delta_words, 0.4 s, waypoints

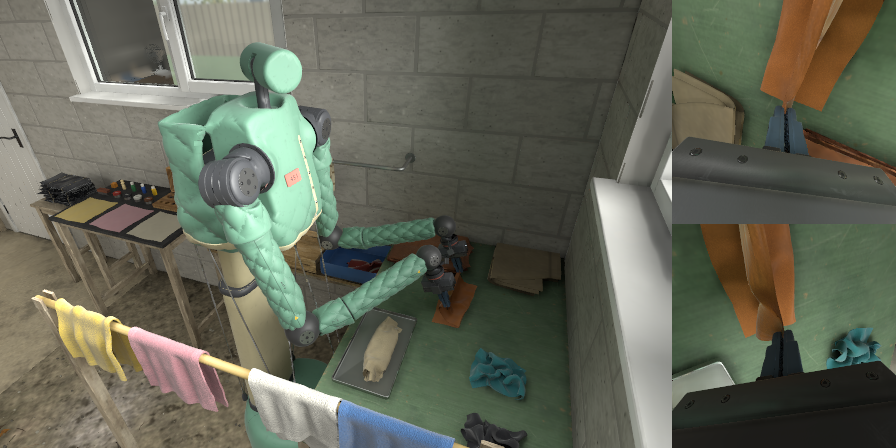R 348 1077 1134, 35 93 -14, 85 -37 -37, 2. L 449 1086 1341, 34 93 -15, -85 37 37, 3. Base. Camera 1974, -3 53 85, 100 6 0

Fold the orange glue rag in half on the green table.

R right 40 up 34 near 20 tipaway 0 open 2 L right 35 up 25 near 12 tipaway 0 open 1 B500500500
